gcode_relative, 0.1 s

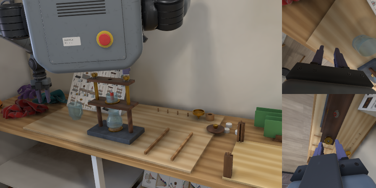R 273 -80 339, 0 0 -100, 100 -2 0, 40. L 500 400 143, -1 0 -100, 2 -100 0, 35. Base. Camera -848 -170 611, 94 3 -33, 1 -100 -7

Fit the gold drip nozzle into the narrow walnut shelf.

T1 G91 G1 X5.4 Y-9.8 Z-3.7
